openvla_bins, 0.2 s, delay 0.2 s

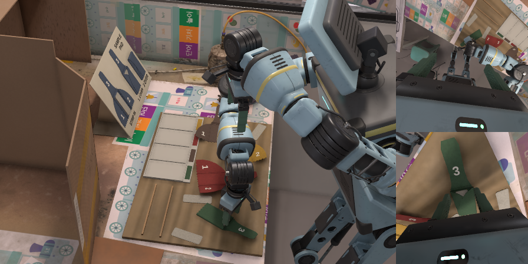R 109 273 1870, -10 72 69, -58 52 -63, 54. L 100 -50 1481, -3 76 65, -16 -65 75, 110. Base. Camera 2251, 3 -76 -65

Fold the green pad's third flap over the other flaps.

144 144 128 129 126 130 125 128 128 128 128 128 128 255 128 128 128
